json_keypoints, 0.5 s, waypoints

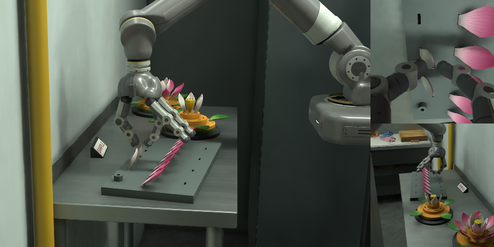R 641 204 88, -5 2 -100, -98 21 5, 12, tips 0 -19 176, 30 125 157, 0 16 178, -30 125 157. Base. Camera 497 1747 527, 2 -97 -25, -100 -3 2
{"arm": {"points": [647.0, 202.2, 208.2, 656.7, 200.7, 87.5, 625.6, 207.4, 89.2], "thumb": [0.0, -19.1, 175.5], "index": [30.3, 124.9, 156.9], "middle": [0.0, 16.0, 177.7], "ring": [-30.3, 125.0, 156.6]}, "base": [0.0, 0.0, 0.000]}

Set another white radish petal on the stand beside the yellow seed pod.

{"arm": {"points": [646.3, 202.0, 200.2, 650.2, 201.8, 79.8, 630.7, 206.0, 80.8], "thumb": [0.0, -11.5, 175.5], "index": [30.3, 124.2, 156.7], "middle": [0.0, 8.2, 177.8], "ring": [-30.3, 124.9, 156.7]}, "base": [0.0, 0.0, -0.001]}
